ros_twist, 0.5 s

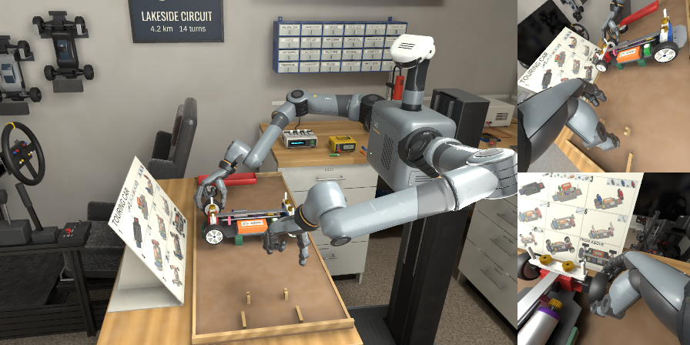R 707 -31 70, -2 50 -87, 100 3 0, 55, tips 17 12 124, 27 84 125, 6 83 125, -14 43 57. L 512 373 147, 0 0 -100, -74 68 0, 73, tips 17 -2 123, 28 -91 125, 6 -92 124, -13 -40 66. Base. Camera 669 1166 737, -10 -91 -41, -99 10 1

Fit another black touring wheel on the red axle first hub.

right_twist: {linear: {x: 0.000, y: 0.007, z: 0.001}, angular: {x: 0.00, y: 0.00, z: 0.00}}
right_gripper: {position: 0.040}
right_thumb: {thumb_x: 0.000, thumb_y: 0.000, thumb_z: 0.000}
right_index: {index_x: 0.000, index_y: 0.000, index_z: 0.000}
right_middle: {middle_x: 0.000, middle_y: 0.000, middle_z: 0.000}
right_ring: {ring_x: 0.000, ring_y: 0.000, ring_z: 0.000}
left_twist: {linear: {x: 0.000, y: 0.000, z: 0.000}, angular: {x: 0.00, y: 0.00, z: 0.00}}
left_gripper: {position: 0.074}
left_thumb: {thumb_x: 0.000, thumb_y: 0.000, thumb_z: 0.000}
left_index: {index_x: 0.000, index_y: 0.000, index_z: 0.000}
left_middle: {middle_x: 0.000, middle_y: 0.000, middle_z: 0.000}
left_ring: {ring_x: 0.000, ring_y: 0.000, ring_z: 0.000}
cmd_vel: {linear: {x: 0.000, y: 0.000}, angular: {z: 0.000}}
